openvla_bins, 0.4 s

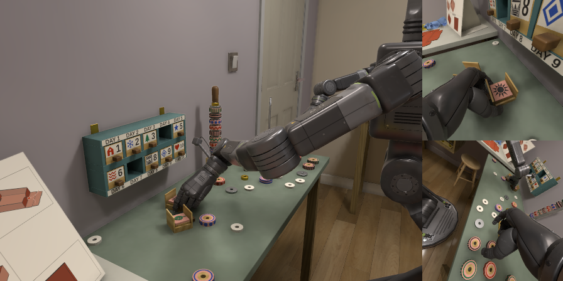R 414 -5 1272, 1 96 29, -73 21 -65, 45, tips 15 6 124, 15 88 125, 6 44 74, -10 40 66, -21 39 59. L -93 205 995, -40 78 49, 52 -25 82, 37, tips 15 -10 125, 15 -81 125, 6 -43 74, -10 -40 66, -21 -39 59. Base. Camera 499, -1 -96 -29

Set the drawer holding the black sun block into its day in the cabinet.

128 128 128 128 128 128 119 128 128 128 128 128 128 128 128 128 128 128 128 128 128 128 128 126 127 128 128 128 52 130 110 125 129 144 125 128 128 124 128 128 124 129 128 125 128 128 128
